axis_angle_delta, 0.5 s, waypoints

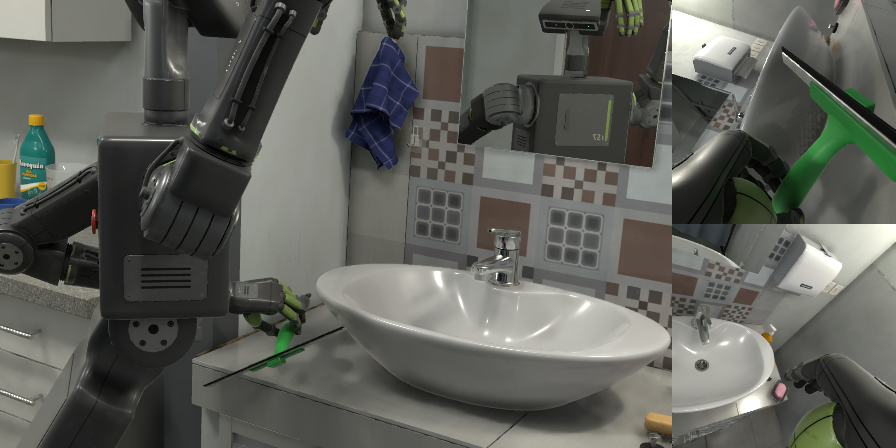R 291 47 625, 0 0 -100, 100 0 0, 96, tips 15 -12 123, 21 106 124, 4 106 125, -13 107 122, -28 104 102. L 256 326 68, 61 38 -69, -78 42 -46, 20, tips 16 -28 124, 22 -63 125, 4 -64 125, -13 -57 122, -28 -59 109. Camera -35 -1349 658, 21 95 -22, 98 -21 4

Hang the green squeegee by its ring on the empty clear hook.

right position: 0.0 -0.1 0.0; rotation: 0.17 0.98 -0.01 0.1
left position: 0.2 0.5 1.2; rotation: 0.00 -0.98 0.19 2.6; gripper: 0.6; thumb: 0.0 -2.3 -0.8; index: -0.2 1.4 -0.5; middle: 0.0 1.0 -0.4; ring: 0.0 0.1 0.0; little: 0.0 0.0 0.0
